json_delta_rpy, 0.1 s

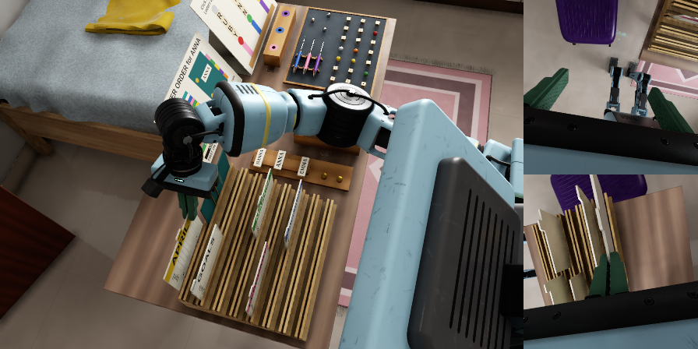R 645 -83 256, -1 40 -92, 100 1 0, 2. L 370 224 389, 0 0 -100, 0 -100 0, 110. Base. Camera 356 151 1036, 20 -40 -89, -95 -29 -9

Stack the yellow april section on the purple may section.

{"right": {"position": {"x": -0.2, "y": -0.4, "z": 4.0}, "rotation": {"roll": 0.1, "pitch": 0.3, "yaw": -0.2}, "grip": 0.00}}
